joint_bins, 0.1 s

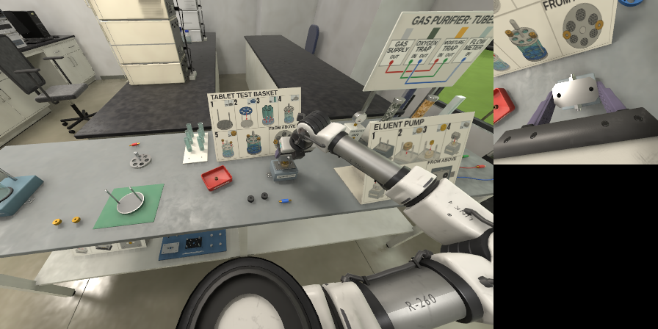R joints 83 97 -83 120 -95 67 31, 733 -143 122, 48 8 -87, 16 -99 0, 74. Torso joints 600. Base. Camera 251 3 557, 70 2 -72, 3 -100 0

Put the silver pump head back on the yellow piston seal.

128 126 125 128 125 127 128 148 128 128 128 128
